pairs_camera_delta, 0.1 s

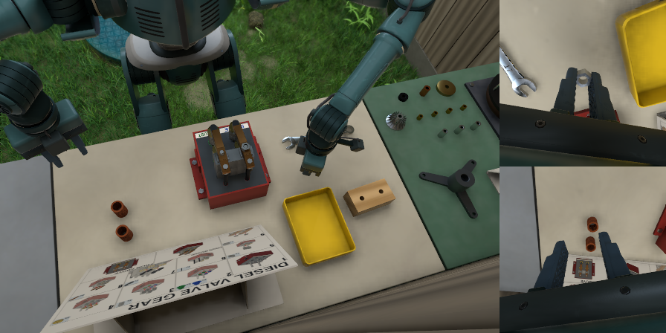R -353 -24 702, -6 43 90, 81 -50 29, 40. L 150 2 919, -5 43 90, -30 85 -43, 16. Base. Camera 881, 5 -43 -90

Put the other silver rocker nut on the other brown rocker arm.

R: position x=+0 y=+0 z=+0 | L: position x=-17 y=-20 z=-47 rotation rx=+0.3 ry=-2.7 rz=-5.6 grip=-9 | base forward=+0 left=+0 turn_left=+0.0
